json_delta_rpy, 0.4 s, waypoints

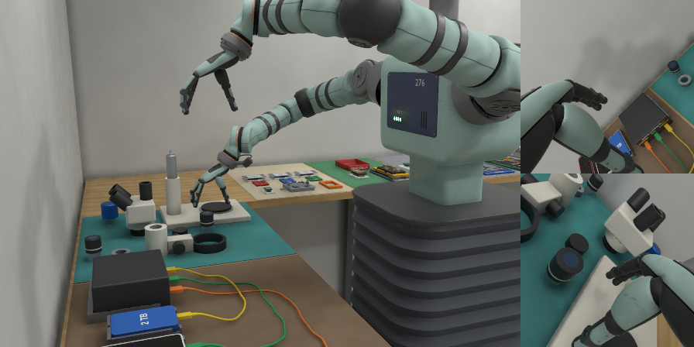R 454 -401 68, 0 1 -100, 100 -6 -1, 81, tips 12 -8 104, 18 86 105, 3 86 105. L 521 -41 374, 0 0 -100, -100 0 0, 81, tips 13 10 103, 18 -89 104, 3 -90 105. Base. Camera 715 922 464, -29 -93 -23, -95 30 -1

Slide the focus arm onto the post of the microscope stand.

{"right": {"position": {"x": 94.9, "y": 118.8, "z": 37.7}, "rotation": {"roll": -0.2, "pitch": 4.1, "yaw": 2.1}, "grip": 0.97, "thumb": {"thumb_x": 0.1, "thumb_y": 1.3, "thumb_z": 0.3}, "index": {"index_x": 0.0, "index_y": -1.1, "index_z": 0.4}, "middle": {"middle_x": 0.0, "middle_y": -1.4, "middle_z": 0.6}}, "left": {"position": {"x": -0.3, "y": 0.0, "z": 0.4}}, "base": {"forward": 0.0, "left": 0.1, "turn_left": 0.0}}
